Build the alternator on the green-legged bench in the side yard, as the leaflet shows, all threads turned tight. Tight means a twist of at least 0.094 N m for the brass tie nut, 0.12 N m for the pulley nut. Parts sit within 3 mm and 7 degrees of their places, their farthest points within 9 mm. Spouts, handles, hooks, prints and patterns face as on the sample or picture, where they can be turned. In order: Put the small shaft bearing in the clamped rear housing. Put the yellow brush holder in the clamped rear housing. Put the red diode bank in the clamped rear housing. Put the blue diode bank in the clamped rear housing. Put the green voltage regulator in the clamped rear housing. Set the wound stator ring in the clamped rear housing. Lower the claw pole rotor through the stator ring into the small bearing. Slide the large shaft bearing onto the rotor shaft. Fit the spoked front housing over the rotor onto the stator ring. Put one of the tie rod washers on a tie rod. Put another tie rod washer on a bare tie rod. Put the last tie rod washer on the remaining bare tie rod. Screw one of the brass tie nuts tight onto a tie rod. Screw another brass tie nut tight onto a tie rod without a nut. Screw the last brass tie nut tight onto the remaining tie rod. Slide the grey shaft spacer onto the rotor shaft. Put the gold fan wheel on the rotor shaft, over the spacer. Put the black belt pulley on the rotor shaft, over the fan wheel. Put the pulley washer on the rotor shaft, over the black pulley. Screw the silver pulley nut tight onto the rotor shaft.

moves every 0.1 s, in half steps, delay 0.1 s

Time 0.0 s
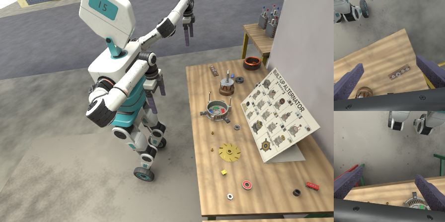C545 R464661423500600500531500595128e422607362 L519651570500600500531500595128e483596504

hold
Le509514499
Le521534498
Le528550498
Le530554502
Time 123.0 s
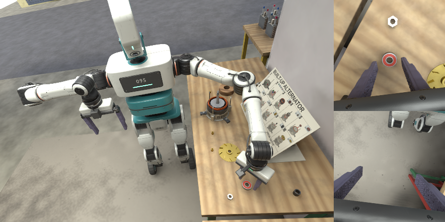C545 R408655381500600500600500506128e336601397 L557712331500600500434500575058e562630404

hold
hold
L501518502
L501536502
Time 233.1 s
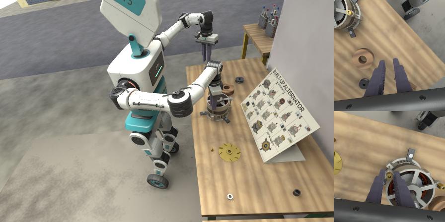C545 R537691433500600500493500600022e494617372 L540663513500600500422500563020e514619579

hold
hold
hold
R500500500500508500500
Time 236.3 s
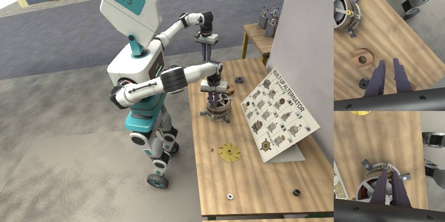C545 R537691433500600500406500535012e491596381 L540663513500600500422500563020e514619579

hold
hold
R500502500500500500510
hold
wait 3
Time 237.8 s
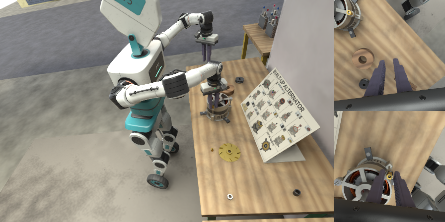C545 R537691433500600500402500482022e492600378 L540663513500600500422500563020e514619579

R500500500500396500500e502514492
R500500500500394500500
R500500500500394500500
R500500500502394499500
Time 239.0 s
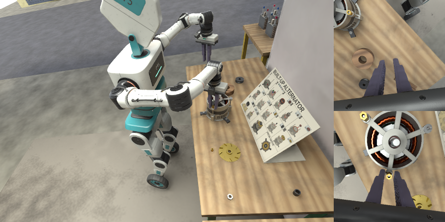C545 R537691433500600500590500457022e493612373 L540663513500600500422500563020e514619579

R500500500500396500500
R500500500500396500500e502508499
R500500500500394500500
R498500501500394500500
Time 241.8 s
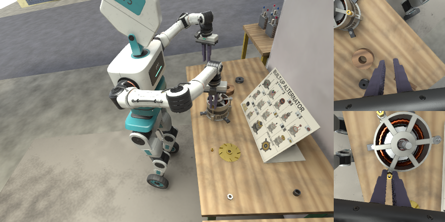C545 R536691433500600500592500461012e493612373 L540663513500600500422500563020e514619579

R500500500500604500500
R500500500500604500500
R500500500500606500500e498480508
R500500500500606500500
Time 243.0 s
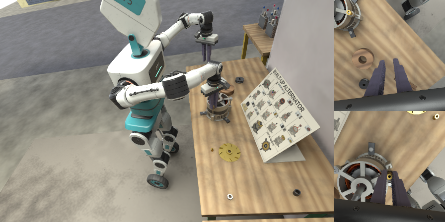C545 R536691433500600500405500468012e491601377 L540663513500600500422500563020e514619579

R500500500498606501500
R500500500500598500500
R500500500500560500500
hold
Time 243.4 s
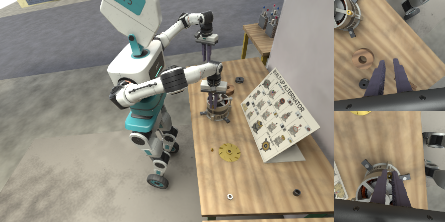C545 R537691433500600500408500540012e491596380 L540663513500600500422500563020e514619579

R500500500500502500500
hold
R500500500500500500510
hold
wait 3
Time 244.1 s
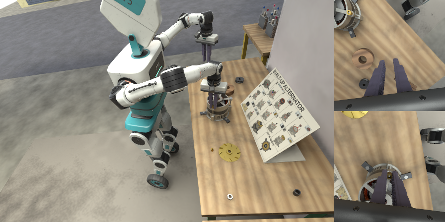C545 R537691433500600500410500543012e491596381 L540663513500600500422500563020e514619579

hold
R500500500500492500500
R500500500500456500500
R500500500500416500500
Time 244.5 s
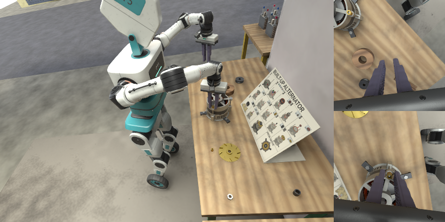C545 R537691433500600500409500541022e491596381 L540663513500600500422500563020e514619579

R502500499500398500500
R500500500500396500500
R500500500500394500500
R500500500500394500500
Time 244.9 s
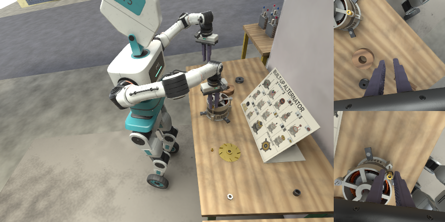C545 R537691433500600500402500481022e492601378 L540663513500600500422500563020e514619579

R500500500500394500500
R500500500500394500500
R500500500500394500500
R500500500502396499500e500510493
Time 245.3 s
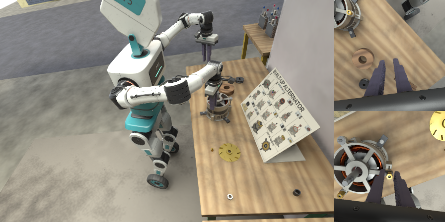C545 R537691433500600500455500411022e492605376 L540663513500600500422500563020e514619579

R500500500502396499500
R500500500500394500500
R500500500500394500500
R500500500500396500500
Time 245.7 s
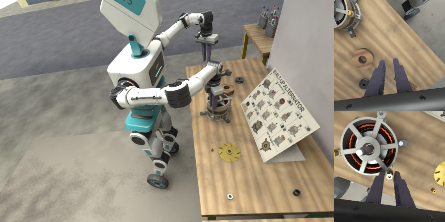C545 R536691433500600500523500403022e493609374 L540663513500600500422500563020e514619579

R500500500500394500500
R500500500500394500500
R500500500500394500500
R500500500500394500500e501508497
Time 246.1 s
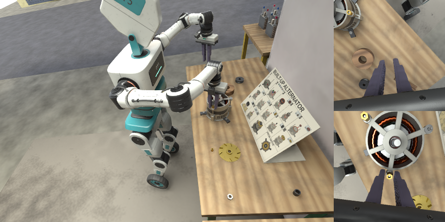C545 R536691433500600500586500449022e493612373 L540663513500600500422500563020e514619579

R500500500500396500500
R500500500500396500500
R500500500500394500500
R500500500500394500500
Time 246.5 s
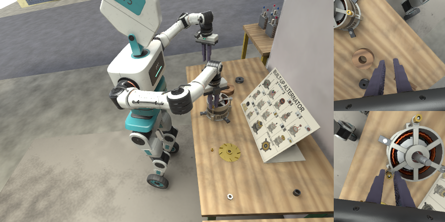C545 R537691433500600500593500536022e493615372 L540663513500600500422500563020e514619579

R500500500500394500500
R500500500500394500500e500502500
R500500500500396500500
R500500500500402500500
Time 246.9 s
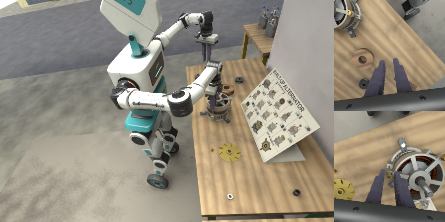C545 R537691433500600500538500592022e494617372 L540663513500600500422500563020e514619579

R500500500500438500500
hold
hold
R500500500500500500478
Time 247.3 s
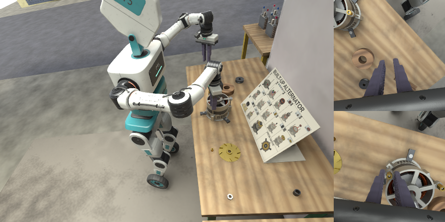C545 R537691433500600500492500600022e494618372 L540663513500600500422500563020e514619579

hold
hold
hold
hold
hold
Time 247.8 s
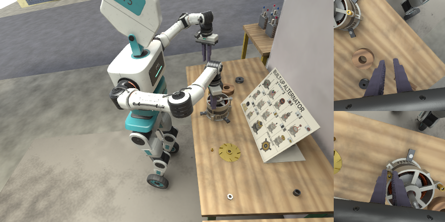C545 R537691433500600500492500600012e494618372 L540663513500600500422500563020e514619579

R500500500500508500500
R500500500500546500500
R500500500500584500500
R500500500500602500500
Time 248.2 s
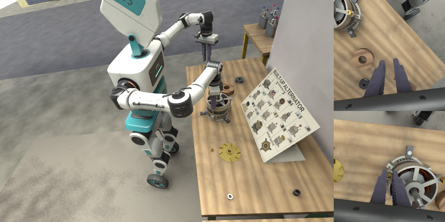C545 R537691433500600500516500599012e494618372 L540663513500600500422500563020e514619579

R500500500500606500500
R500500500500606500500e501486504
R500500500500604500500
R500500500500604500500
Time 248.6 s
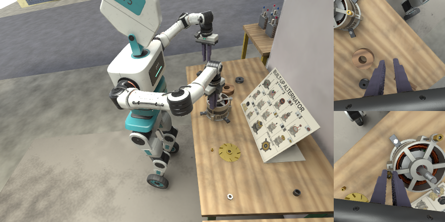C545 R537691433500600500582500557012e493616372 L540663513500600500422500563020e514619579

R500500500501606502500
R500500500501606502500e499484506
R500500500500606500500
R500500500500606500500
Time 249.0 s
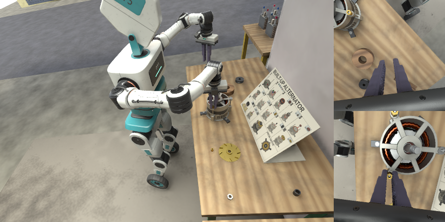C545 R536691433500600500598500481012e493613373 L540663513500600500422500563020e514619579

R500500500498604501500
R500500500498604501500
R500500500500606500500
R500500500500606500500
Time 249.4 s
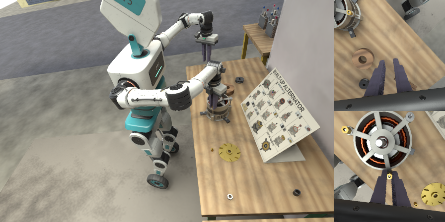C545 R536691433500600500555500416012e493610373 L540663513500600500422500563020e514619579

R500500500500606500500
R500500500500606500500e499480510
R500500500498598501500
R502500499498560501500
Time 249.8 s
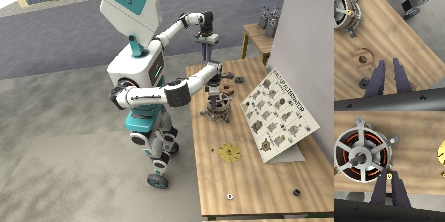C545 R536691433500600500478500402012e492607374 L540663513500600500422500563020e514619579

R502500499500522500500
hold
hold
R500500500500502500510
R500500500500502500508
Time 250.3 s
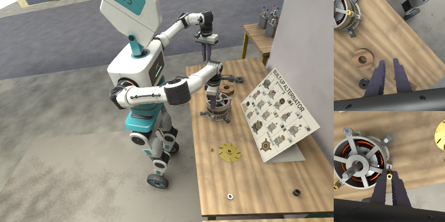C545 R536691433500600500462500408012e492606375 L540663513500600500422500563020e514619579

hold
hold
R500496500
R499478496500498500500
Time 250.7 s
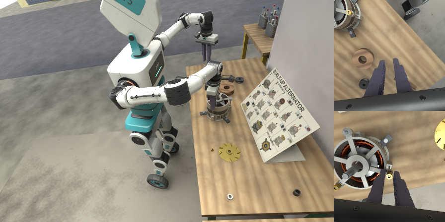C545 R537691433500600500461500408020e492606375 L540663513500600500422500563020e514619579

R496460483500494500500
R490468449500490500500
R485492416500484500508
R481512400500480500500
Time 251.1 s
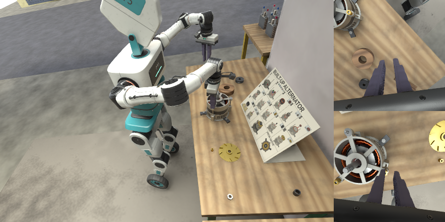C545 R536685430500600500464500407020e489603371 L540663513500600500422500563020e514619579

R480524398500478500500
R480534402498478501500e452516439
R482540404498478501500
R482546409498478501500
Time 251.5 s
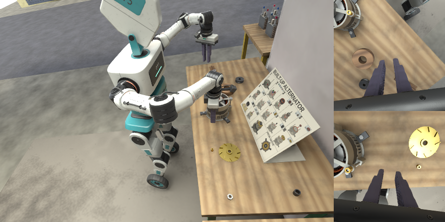C545 R531690406500600500480500402028e478606355 L540663513500600500422500563020e514619579

R482556411500478500500
R484566422500478500500
R488572436500480500500
R492564460498482501500
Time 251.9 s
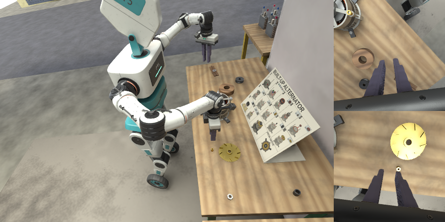C545 R527702387500600501497501400028e469614344 L540663513500600500422500563020e514619579

R495552482497486499500
R501528494
hold
R500500500500500500500
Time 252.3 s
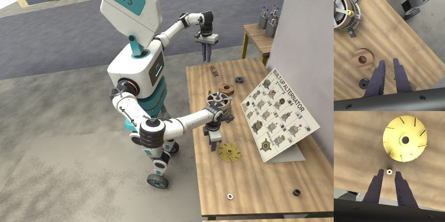C545 R526713381500600500507500400028e468619343 L540663513500600500422500563020e514619579

hold
R500502500
R498512501502496499500
R498522501502492499500e504504502
R500524500
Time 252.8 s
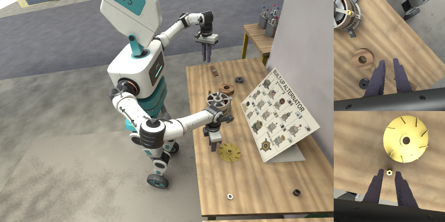C545 R526715381500600501510501400028e467620342 L540663513500600500422500563020e514619579

R503518501500498500500
R500518500
R500518500
R498512501
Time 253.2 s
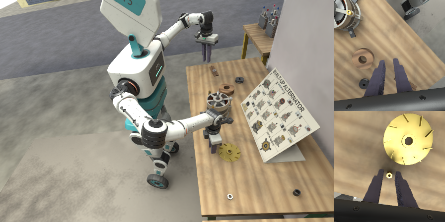C545 R526719381500600501511501401028e469621343 L540663513500600500422500563020e514619579

hold
R500500500
R500500500500500500472
hold
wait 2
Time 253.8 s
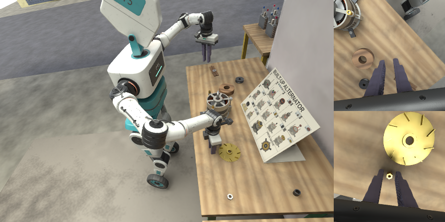C545 R526721381500600500511500401028e469622343 L540663513500600500422500563020e514619579

hold
hold
hold
hold
R500478500500496500500
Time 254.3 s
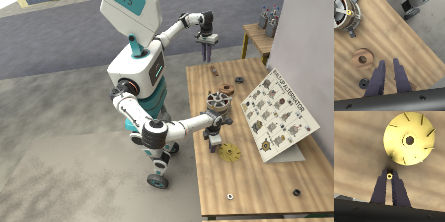C545 R526721381500600500511500401012e469622343 L540663513500600500422500563020e514619579

R497456502500492500500
R487440509500482500500
R477434513500472500500
R471430517500468500500
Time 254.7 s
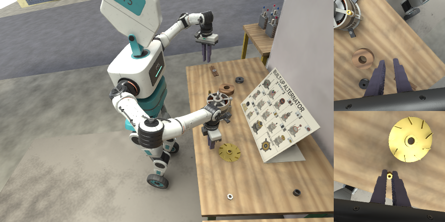C545 R524710382501600500522500402012e466619342 L540663513500600500422500563020e514619579

R469430518501466502500
R470430520499464503500e481466496
R467432519498466501500e483468499
R470436520500466500500e479472497
